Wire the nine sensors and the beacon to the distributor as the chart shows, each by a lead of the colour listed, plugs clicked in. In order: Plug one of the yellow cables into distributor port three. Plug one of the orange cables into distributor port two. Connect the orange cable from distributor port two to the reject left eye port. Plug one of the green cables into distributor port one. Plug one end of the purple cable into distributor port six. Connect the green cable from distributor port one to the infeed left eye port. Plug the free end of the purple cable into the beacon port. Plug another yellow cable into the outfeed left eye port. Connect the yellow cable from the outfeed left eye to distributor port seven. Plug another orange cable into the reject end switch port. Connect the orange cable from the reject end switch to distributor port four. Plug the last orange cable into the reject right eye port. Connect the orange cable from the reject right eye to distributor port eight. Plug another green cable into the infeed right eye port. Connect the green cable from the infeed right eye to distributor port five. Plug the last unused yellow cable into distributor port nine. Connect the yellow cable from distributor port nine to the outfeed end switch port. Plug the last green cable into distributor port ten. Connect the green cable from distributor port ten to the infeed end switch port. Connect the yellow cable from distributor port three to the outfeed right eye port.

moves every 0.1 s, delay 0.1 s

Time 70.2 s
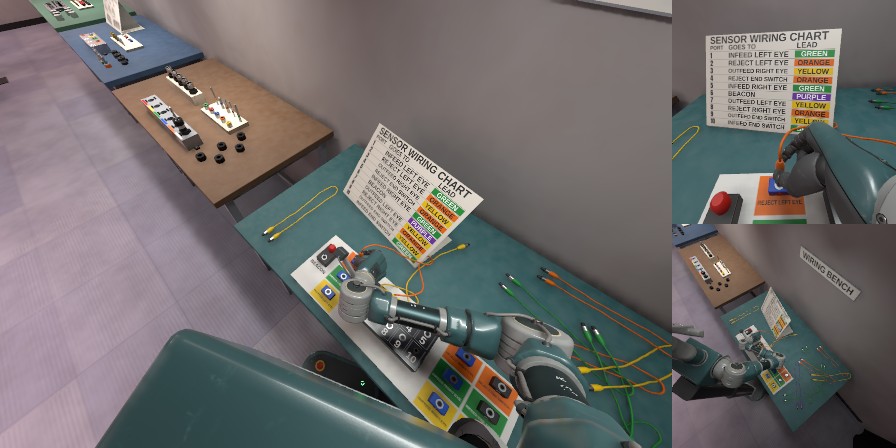C557 R519662326475578558589494546002t514535624i516560626m507545562r490543555l478542551e584614258 E519556

R498510500
R498505500
hold
R499500499
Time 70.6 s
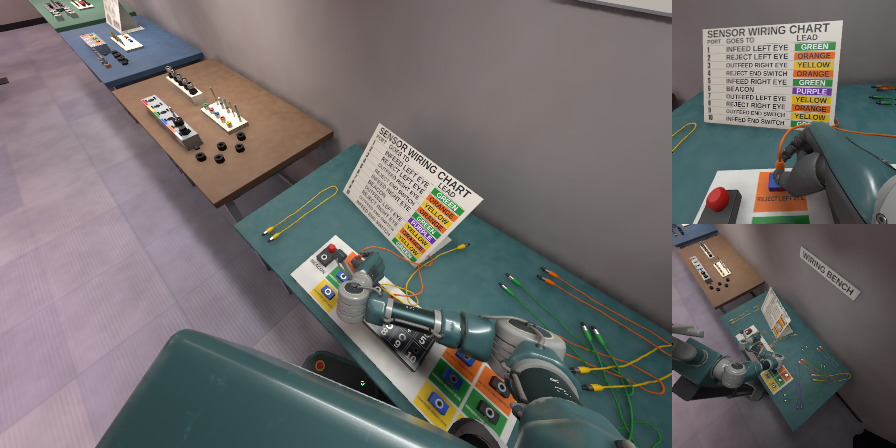C557 R519665326476578558589494545002t514535624i516560626m507545562r490543555l478542551e582616257 E519556

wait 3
R498500499
R498501498
R498502499
R498502499
R498503500
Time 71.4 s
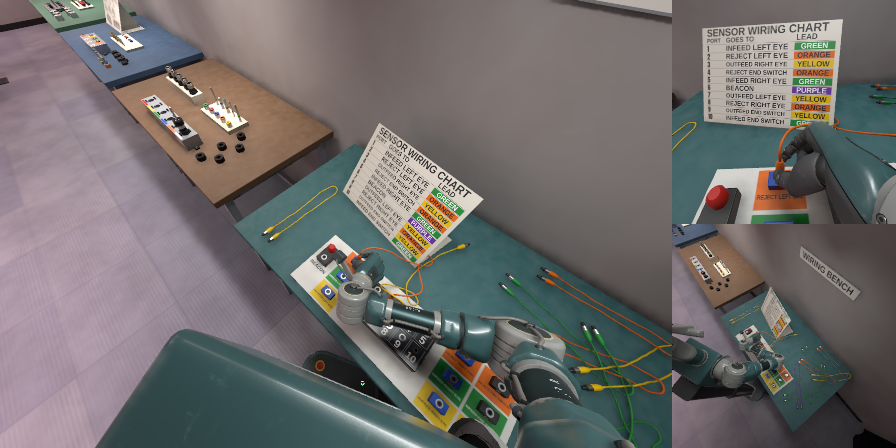C557 R519666326476578558589494545002t514535624i516560626m507545562r490543555l478542551e582617257 E519556

R499505500
hold
hold
hold
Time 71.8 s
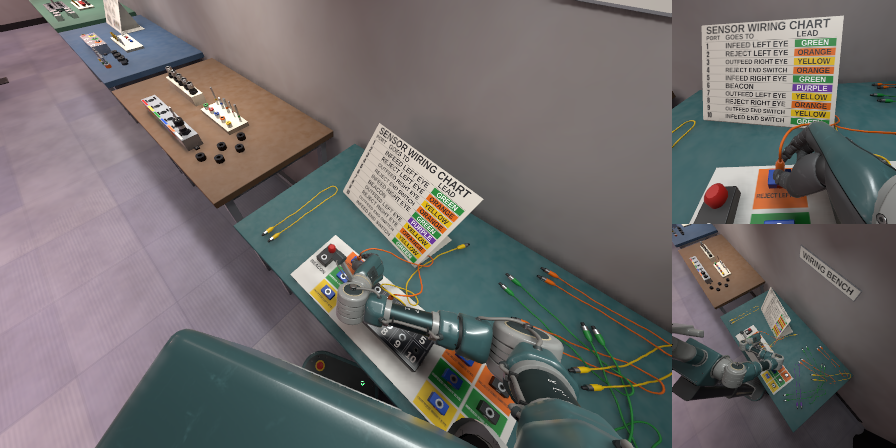C557 R518668326476578558589494545001t515536624i516559625m507545562r490543555l478542551e582617257 E519556

hold
hold
hold
hold
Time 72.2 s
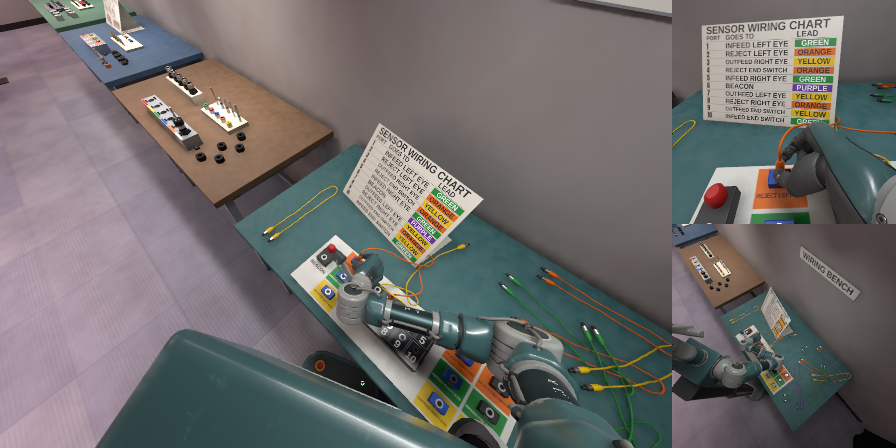C557 R518668326476578558589494545000t515536624i516558625m507545562r490543555l478542551e582617257 E519556

hold
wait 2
R498500499
hold
hold
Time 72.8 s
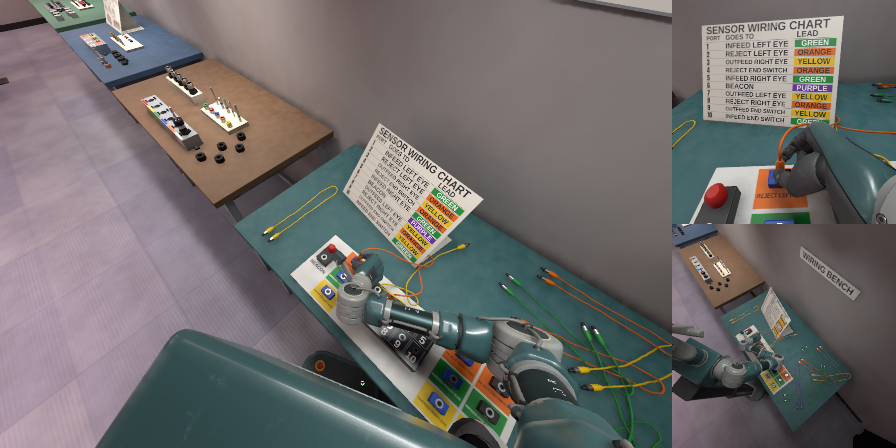C557 R518668326476578558589494545000t515536624i516558625m507545562r490543555l478542551e582617257 E519556

hold
Rt500512496i502489496
hold
hold
hold
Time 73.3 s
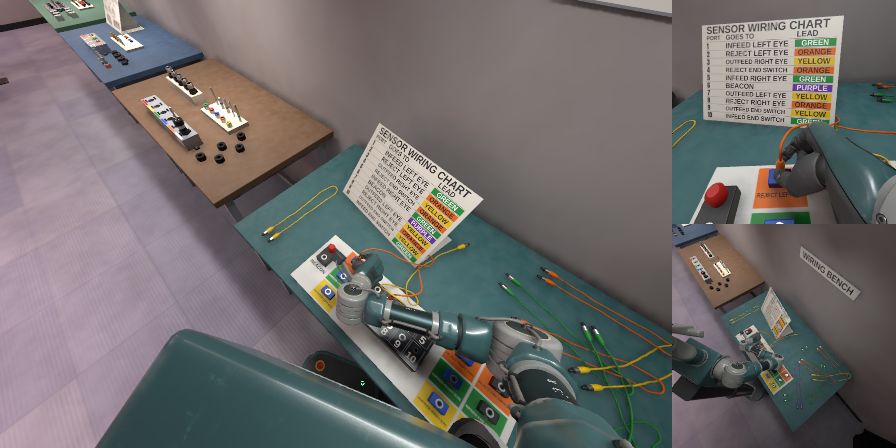C557 R518668326476578558589494545000t514537624i516558625m507545562r490543555l478542551e582617257 E519556

hold
hold
R499500500
hold
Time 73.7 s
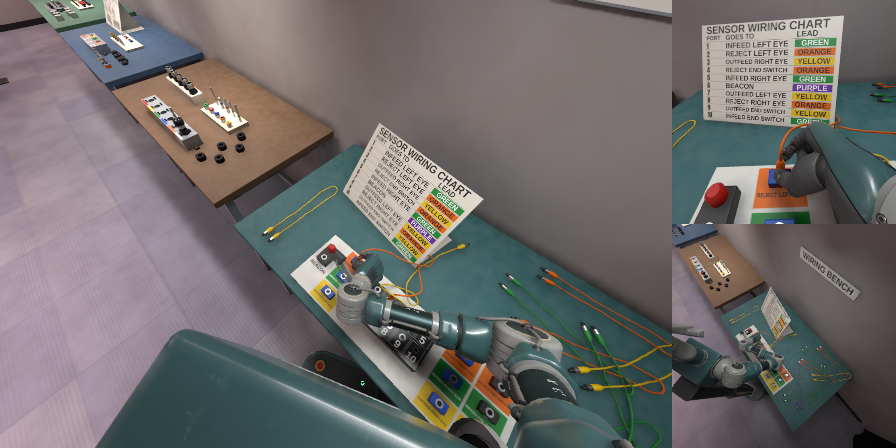C557 R518668326476578558589494545000t514537624i516558625m507545562r490543555l478542551e582617257 E519556

hold
hold
hold
hold
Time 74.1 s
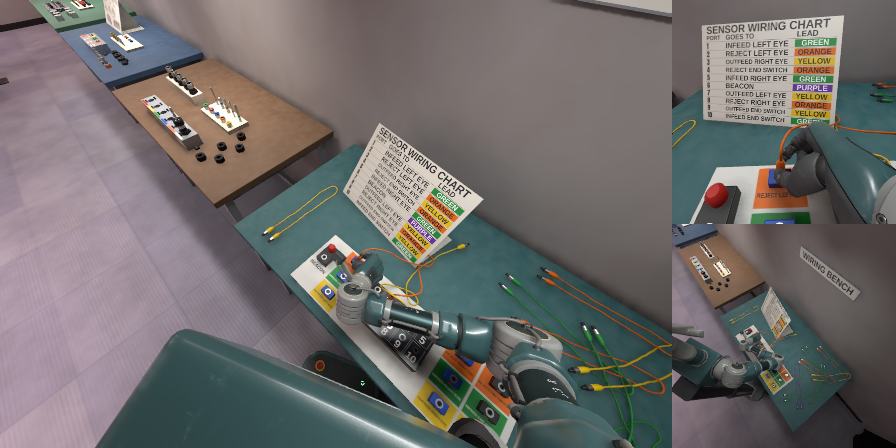C557 R518668326476578558589494545000t514537624i516558625m507545562r490543555l478542551e582617257 E519556

Rt503512496
hold
hold
hold
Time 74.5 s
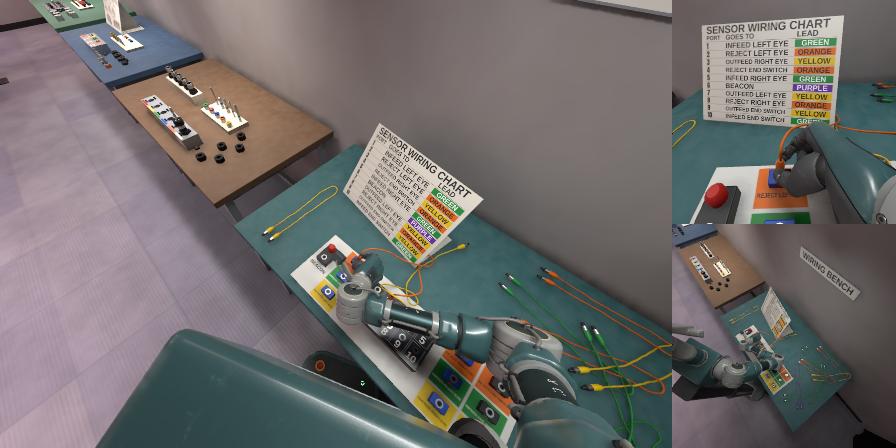C557 R518668326476578558589494545000t515537624i516558625m507545562r490543555l478542551e582617257 E519556

hold
R498500500t501514495i502487495
R498502501t501515495i502486495
R498503500
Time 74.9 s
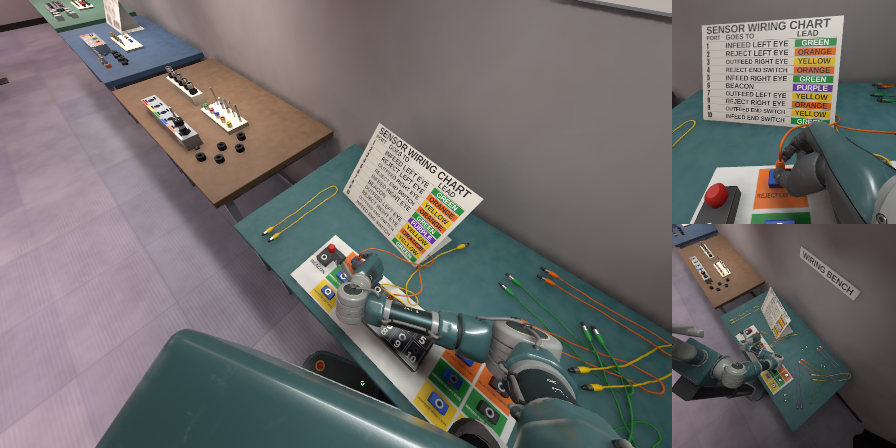C557 R518668326476578558589494545000t515538623i516557625m507545562r490543555l478542551e581617257 E519556

R498505499
R498506499
R498506499t502516494i503482493
R498508498t503520492i504479491
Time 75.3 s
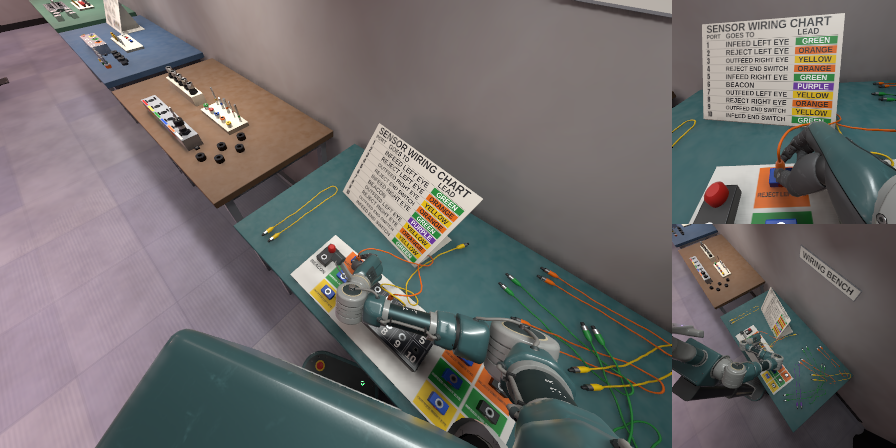C557 R518669327476577558589494545000t515538624i516558625m507545562r490543555l478542551e581618257 E519556

R498509498t503523490i505476489
R498509498t503526488i505472487
Rt503529486i506469485
Rt504531485i507467483
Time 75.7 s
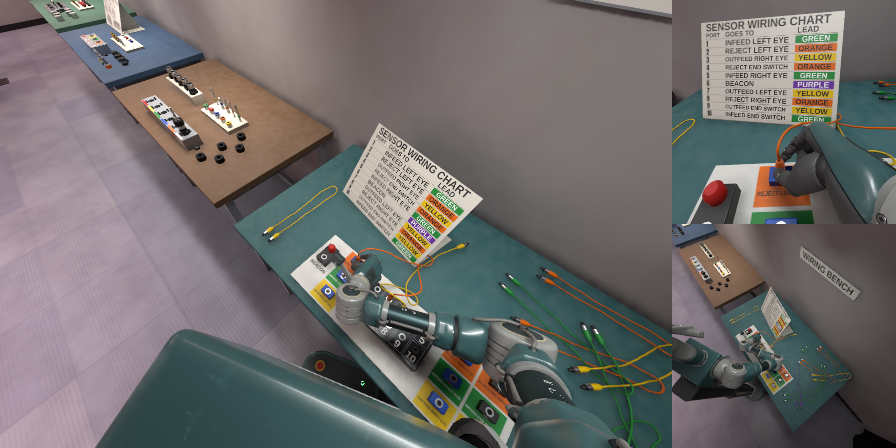C557 R518671327476577559589494545000t515538624i516559626m507545562r490543555l478542551e580618257 E519556

Rt503530485
Ri506467483
hold
R499503498
R499501498
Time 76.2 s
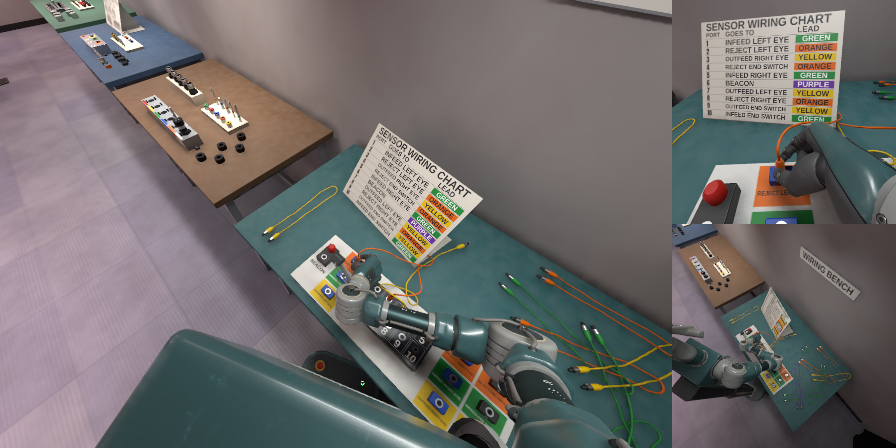C557 R518671327476577559589494545000t515537624i516559626m507545562r490543555l478542551e580619256 E519556

R499499499e502497503
R499498499
R499497499t504529486i506469485
R499496499t503521491i504477490l500501499
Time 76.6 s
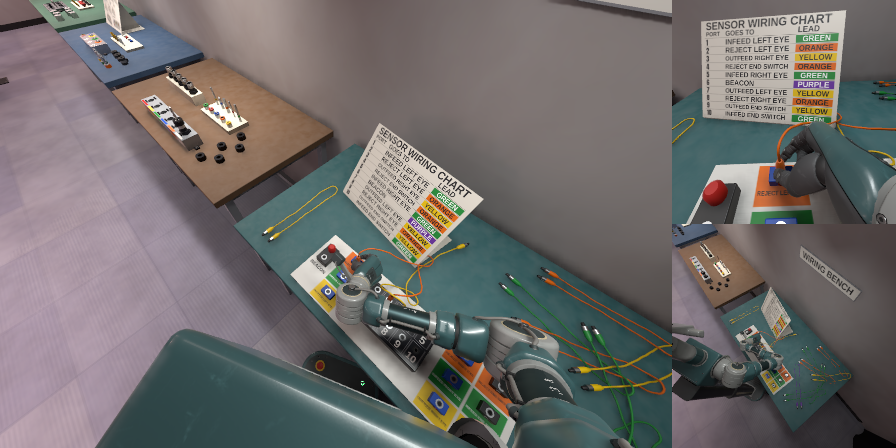C557 R518670326476578558589494545001t514537624i516559626m507545562r490543555l478542551e581618257 E519556

hold
R499497499t504525489i505474488
Rt504528487i505471486l500500501
Rt505531486i506468484r500500501
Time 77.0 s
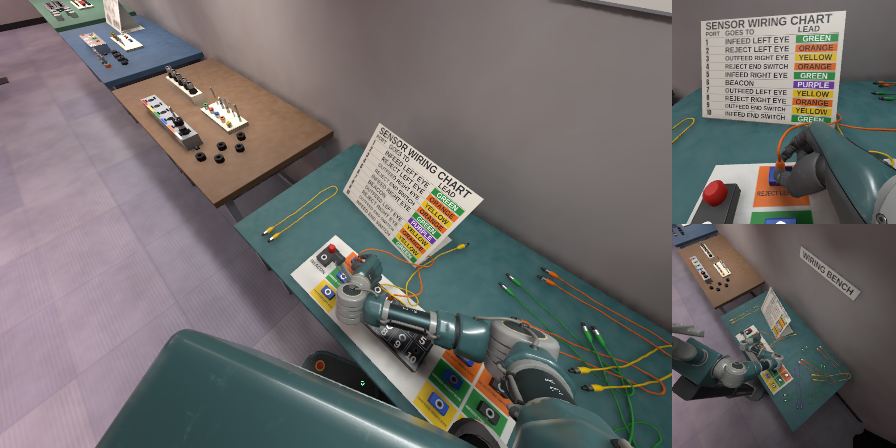C557 R518670326476578558589494545001t514536624i516560626m507545562r490543555l478542550e581618256 E519556

Rt506532484i507467482
hold
Ri507467483
R499499499
R499501499t504525490i505474489
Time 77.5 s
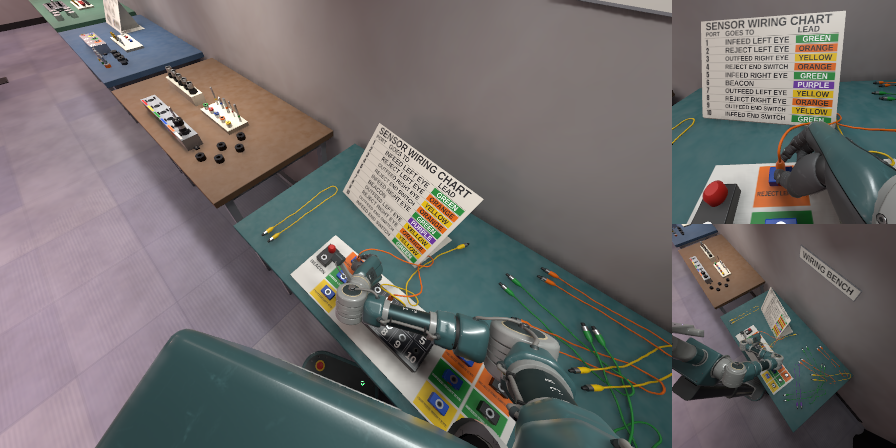C557 R518670326476578558589494545001t514536624i516559626m507545562r490543556l478542551e581618256 E519556

R499500498t501509497i501491497
R499499499t500499500i500501500
R499499499t500498500
Rt500498500i500501500
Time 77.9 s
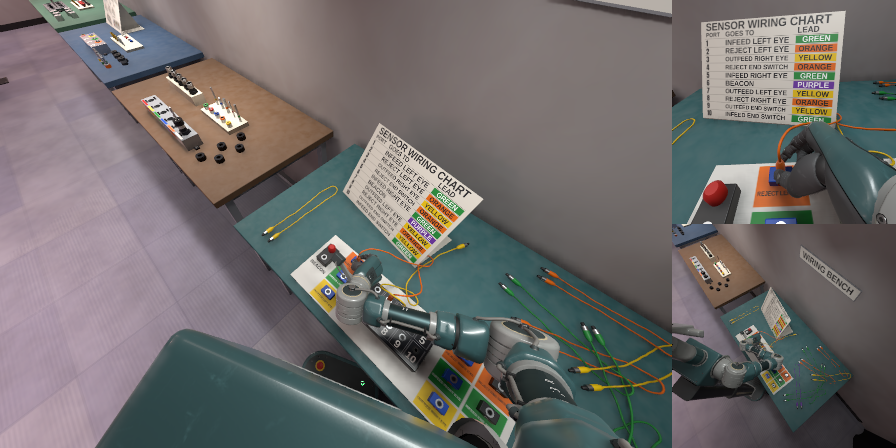C557 R518670326476578558589494545002t513535624i515561626m507545562r490543556l478542551e581618257 E519556

Rt500498500i500501500
Rt501494500i500505499m500500502r500499501l500499501
Rt501495500m500497504r500500503l501498504
Ri499503499m499500505r500499504l501499503
